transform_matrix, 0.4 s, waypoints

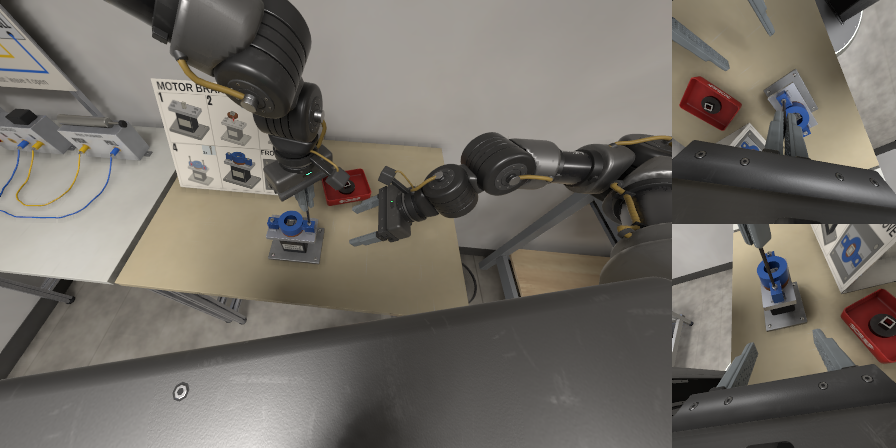R 388 -100 993, 19 71 -68, 97 -25 0, 78. L 415 9 1064, 0 0 -100, -49 87 0, 5. Base. Head -8 59. Camera 117 -10 1466, 51 -7 -86, -15 -99 0
right matrix: 0.171 0.968 0.185 0.388 0.660 -0.252 0.708 -0.100 0.732 0.001 -0.681 0.993; gripper: 0.078
left matrix: -0.869 -0.495 -0.003 0.415 -0.495 0.869 0.001 0.009 0.003 0.002 -1.000 1.064; gripper: 0.005
base: 0.000 0.000 0.000
head: -0.146 1.030

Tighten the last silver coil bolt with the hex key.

right matrix: 0.174 0.968 0.184 0.389 0.659 -0.253 0.709 -0.100 0.732 -0.002 -0.681 0.993
left matrix: -0.132 -0.991 -0.005 0.416 -0.991 0.132 -0.001 0.008 0.001 0.005 -1.000 1.063; gripper: 0.000
